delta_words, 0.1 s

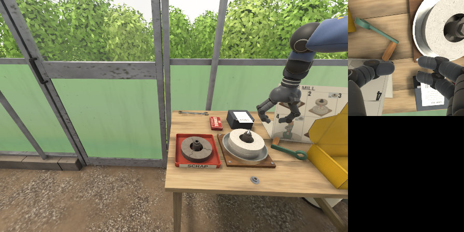R 469 387 555, 0 100 -1, -98 1 22, 38, tips 0 -31 159, 15 29 160, -15 30 160. Base. Head 7 32. Camera 1332, 0 54 84, 100 0 0

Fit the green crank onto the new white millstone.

R right 15 down 15 away 4 cw 13 open 1t500500499i500500500m500500500 B500500500
